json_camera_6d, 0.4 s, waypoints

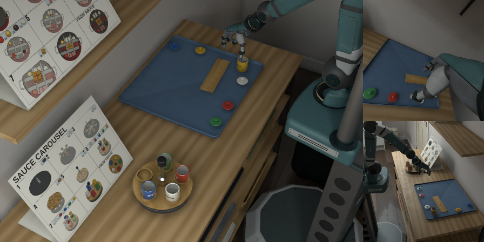R 192 -268 1907, -8 77 64, -66 -52 54, 49, tips 15 3 125, 15 90 125, 7 43 74. Base. Camera 1473, 0 -69 -73
{"arm": {"position": [0.192, -0.268, 1.907], "rotation": [-0.751, 0.375, -0.544, -0.656, -0.523, 0.545], "gripper": 0.049, "thumb": [0.015, 0.003, 0.125], "index": [0.015, 0.090, 0.125], "middle": [0.007, 0.043, 0.074]}, "base": [0.000, 0.000, 0.000]}

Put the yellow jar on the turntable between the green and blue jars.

{"arm": {"position": [0.230, -0.313, 1.999], "rotation": [-0.884, 0.219, -0.414, -0.455, -0.612, 0.647], "gripper": 0.049, "thumb": [0.015, 0.002, 0.124], "index": [0.015, 0.090, 0.125], "middle": [0.007, 0.044, 0.074]}, "base": [0.000, 0.000, 0.000]}
